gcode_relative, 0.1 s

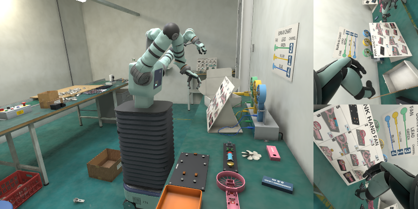R 376 -93 243, 0 -42 -91, 100 0 0, 35, tips 13 15 104, 18 63 105, 3 63 105. L 404 305 433, 30 30 -91, -70 71 0, 13, tips 14 -22 90, 14 -57 92, 6 -37 62. Base. Camera 550 -1323 485, -32 91 -27, 95 31 -7

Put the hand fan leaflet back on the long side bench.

M2
